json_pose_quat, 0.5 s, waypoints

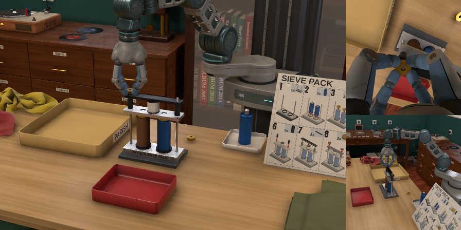R 631 -208 226, 0 0 -100, 20 98 0, 22, tips 0 -20 155, 20 0 156, 0 20 156, -21 0 156. Base. Camera 1859 668 777, -79 -46 -39, -51 86 1
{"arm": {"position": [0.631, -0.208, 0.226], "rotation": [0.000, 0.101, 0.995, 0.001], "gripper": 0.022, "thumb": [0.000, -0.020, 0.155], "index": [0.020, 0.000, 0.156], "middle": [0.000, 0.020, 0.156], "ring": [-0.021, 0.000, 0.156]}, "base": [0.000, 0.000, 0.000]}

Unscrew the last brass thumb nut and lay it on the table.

{"arm": {"position": [0.633, -0.208, 0.227], "rotation": [0.002, -0.427, 0.904, -0.001], "gripper": 0.007, "thumb": [0.000, 0.004, 0.140], "index": [-0.021, 0.000, 0.126], "middle": [0.000, -0.019, 0.126], "ring": [0.019, 0.000, 0.126]}, "base": [0.000, 0.000, 0.001]}
